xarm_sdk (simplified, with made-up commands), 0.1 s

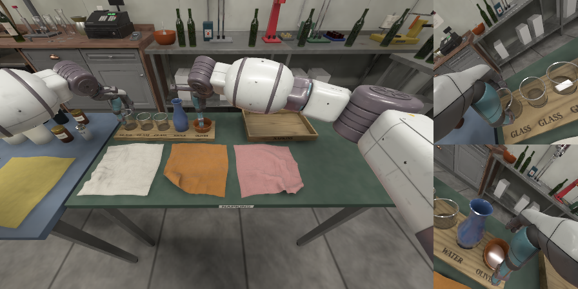R 833 71 916, 0 0 -100, 100 7 0, 119, tips 21 -13 152, 34 129 154, 9 130 155. L 836 424 904, -1 -1 -100, -100 -4 1, 53, tips 22 -19 153, 34 -92 154, 9 -94 154. Base. Head 0 46. Camera 234 0 1333, 70 0 -72, 0 -100 0
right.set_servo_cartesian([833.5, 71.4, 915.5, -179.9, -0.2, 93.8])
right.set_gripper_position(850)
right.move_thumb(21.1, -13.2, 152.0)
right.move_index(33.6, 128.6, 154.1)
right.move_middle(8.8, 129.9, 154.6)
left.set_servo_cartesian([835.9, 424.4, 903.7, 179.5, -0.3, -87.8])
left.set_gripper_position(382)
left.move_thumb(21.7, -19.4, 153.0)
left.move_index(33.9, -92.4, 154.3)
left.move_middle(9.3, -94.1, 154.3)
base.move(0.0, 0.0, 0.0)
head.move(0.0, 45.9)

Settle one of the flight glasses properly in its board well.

right.set_servo_cartesian([833.4, 71.3, 915.6, -179.9, -0.2, 93.8])
right.move_thumb(21.1, -13.3, 152.3)
right.move_index(33.6, 129.0, 154.0)
right.move_middle(8.7, 130.1, 154.6)
left.set_servo_cartesian([834.9, 425.4, 897.7, 179.5, -0.3, -87.8])
left.set_gripper_position(276)
left.move_thumb(22.7, -41.1, 149.1)
left.move_index(32.7, -81.7, 152.4)
left.move_middle(9.0, -82.2, 151.3)
base.move(0.1, 0.0, 0.0)
